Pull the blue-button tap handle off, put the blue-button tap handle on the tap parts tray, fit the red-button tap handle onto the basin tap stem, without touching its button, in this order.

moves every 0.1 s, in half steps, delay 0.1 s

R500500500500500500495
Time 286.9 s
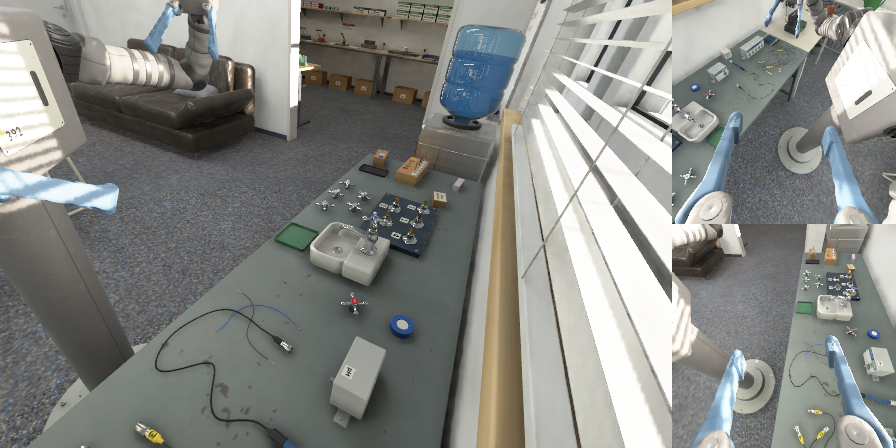C535 R424551327520561577598491482124e361572249 L415527444498566425400501503124e385554527

R507502505500502500500
R520506514499508503490
R541512532498516504500
R567520552496528509495
R590528568494536510500
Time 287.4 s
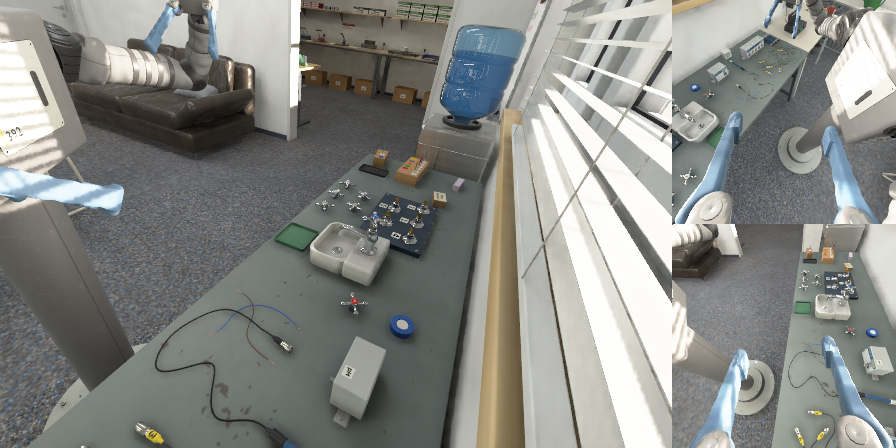C535 R428552329523562575597492477110e364570248 L414527444498566425400501503124e385554527

R607532581494542513495
R608532583495544512500
R600530576494542510500
R591528565496540509495
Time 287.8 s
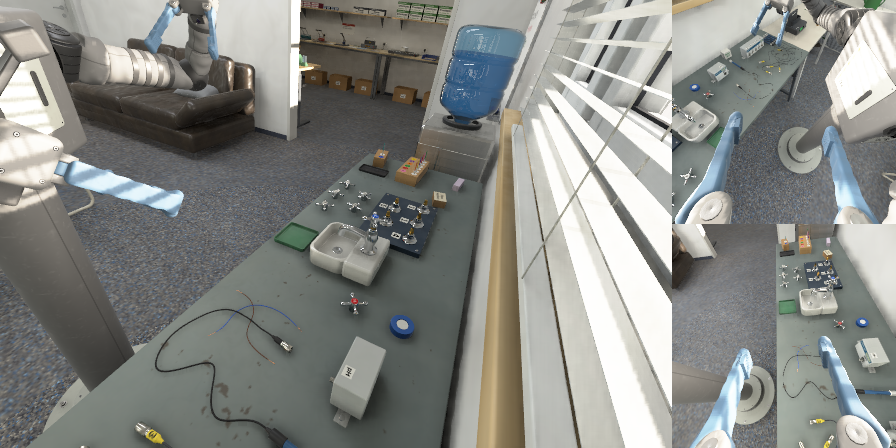C535 R444557342533567567591498458104e373549244 L415527444498567425400501503124e385554527

R591526561496540509500e547236521
R594528563498540508500
R601532576496542509495
R607536589497542511500
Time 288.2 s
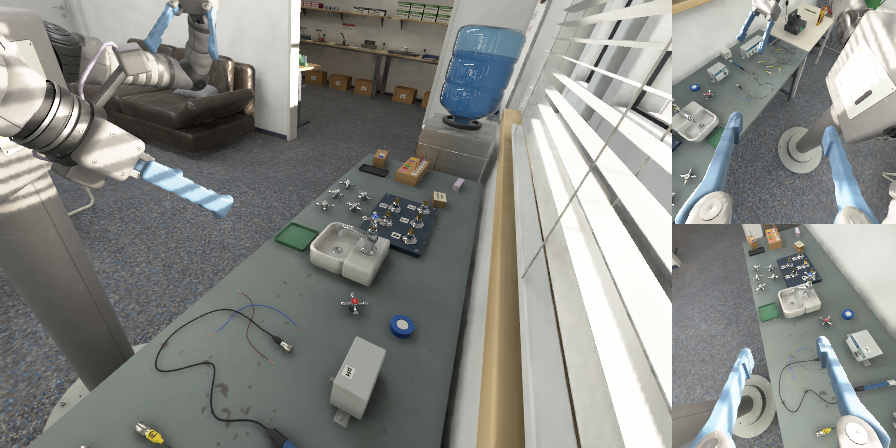C535 R458561351542571556579501439095e383508250 L414527444498567425400501503124e385554526

R611536596495544512496
R613538599496544514500
R614538598495546512495e641434661
R616538597495546512500e639484649
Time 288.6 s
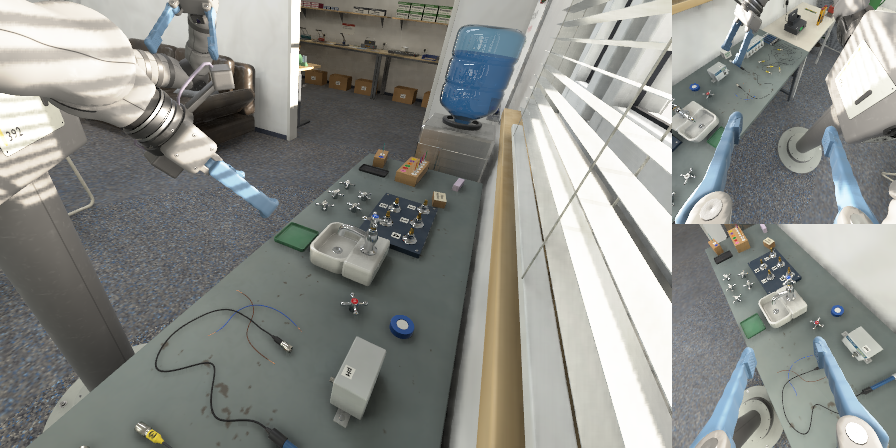C535 R476567364549576542562504422086e405486274 L414527444498567425400501503124e385554527

R615536595495546512500e632516641
R613534592495546512500e623538632
R608532590494544510500e622588612
R593530578496540509500e613632580
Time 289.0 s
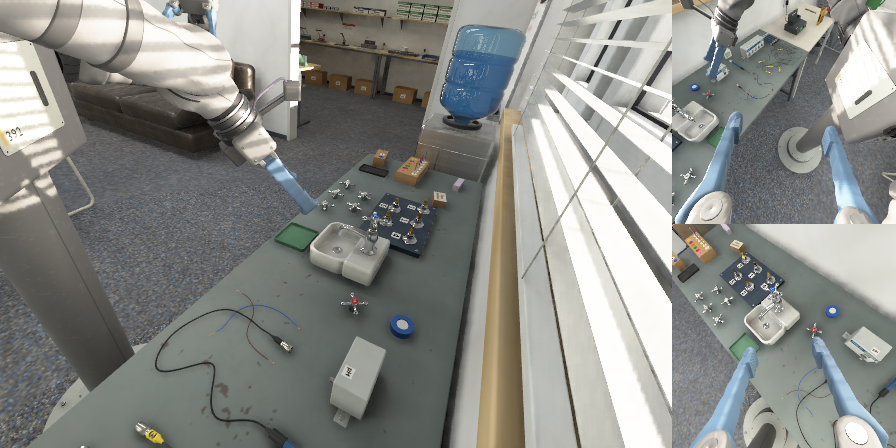C535 R494572378551581527541504409085e424490295 L414527444498567425400501503124e385554527

R565524553499530505500e583624544
Re546584520
hold
hold
